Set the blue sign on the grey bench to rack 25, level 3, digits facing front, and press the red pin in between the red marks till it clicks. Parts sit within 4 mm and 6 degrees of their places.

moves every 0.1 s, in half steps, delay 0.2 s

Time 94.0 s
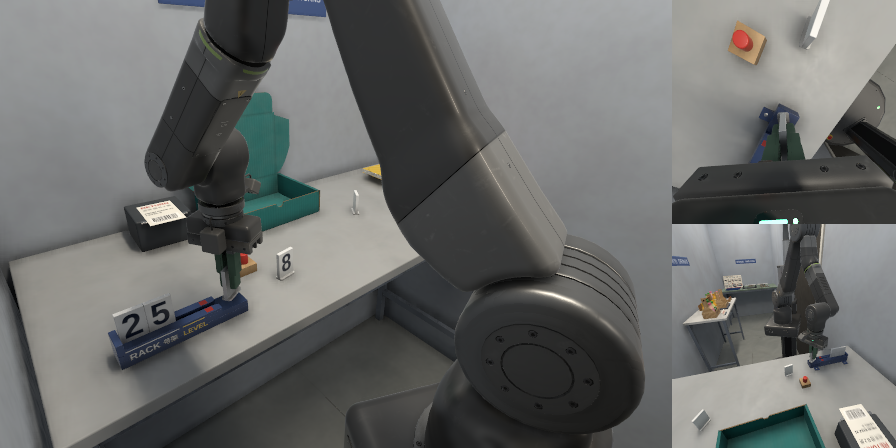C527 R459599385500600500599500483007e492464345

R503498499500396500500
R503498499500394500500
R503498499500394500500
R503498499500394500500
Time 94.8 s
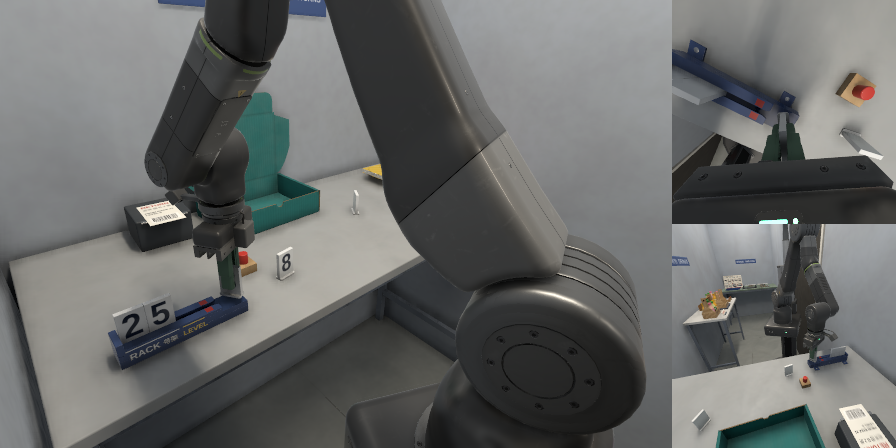C527 R459599385501600500524500597007e492464344

R503498499502402501500
R503498499500440500500
R502498501500478500500
hold
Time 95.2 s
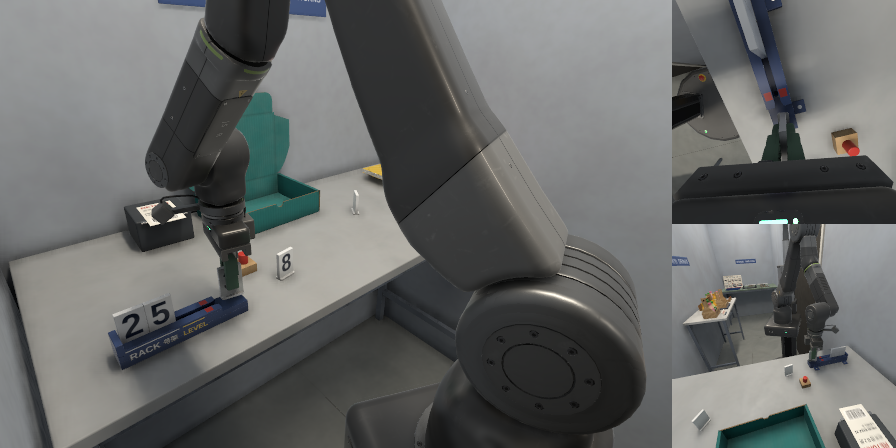C527 R459599385500600500440500580007e492464344

hold
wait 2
R504498500
hold
R504498500
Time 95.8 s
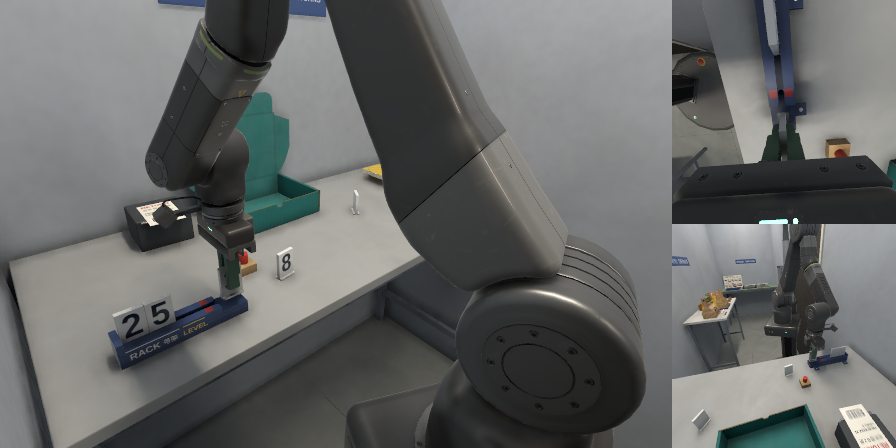C527 R459599385500600500433500574007e492464344

hold
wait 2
R499508497
R498516495
R492514488
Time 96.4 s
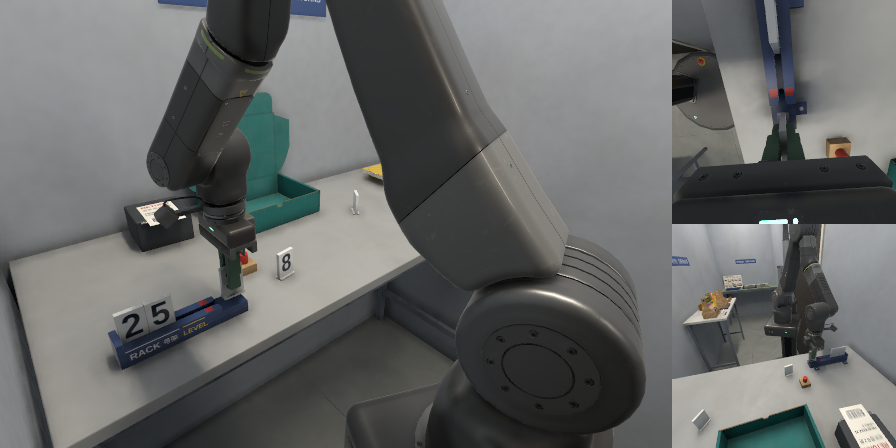C527 R460599385500600500433500574007e492464345

R485506483
R482500480
R479500477
R470500471
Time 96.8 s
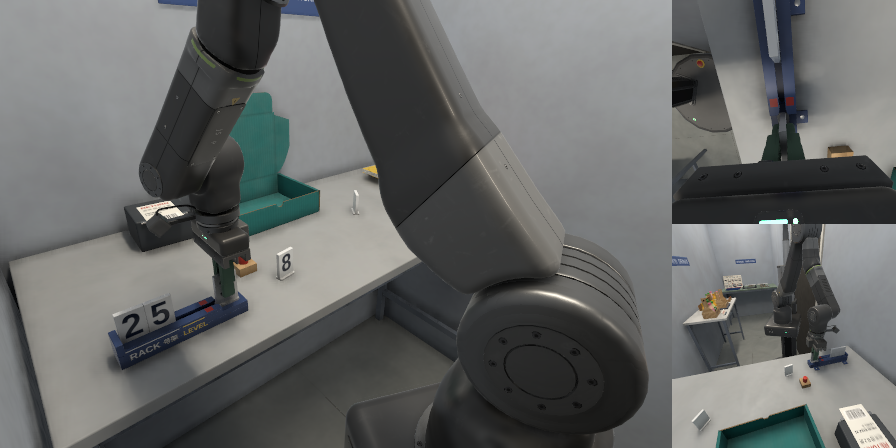C527 R457602383500600500433500574007e490465344

R463500462
R461500461
R466500465
R476500473
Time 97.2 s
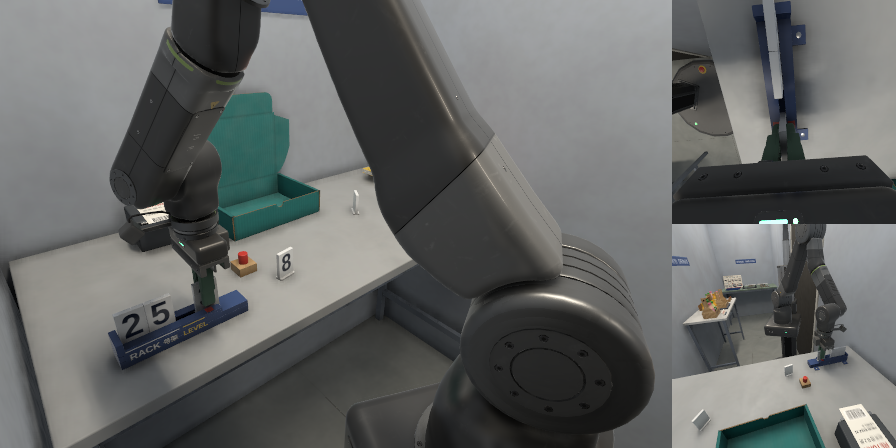C527 R450602376500600500433500574007e486466340

R483500483
R493500491
R500500496
hold
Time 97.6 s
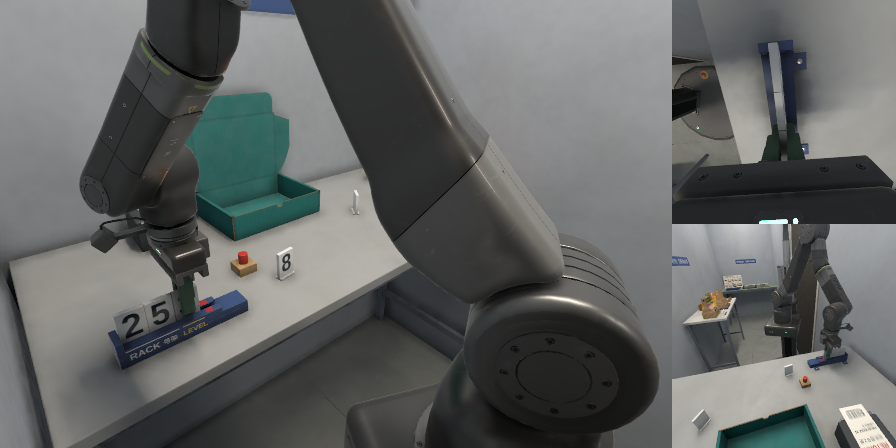C527 R444602371500600500433500574007e484466336

hold
R501500498500500500534
hold
hold
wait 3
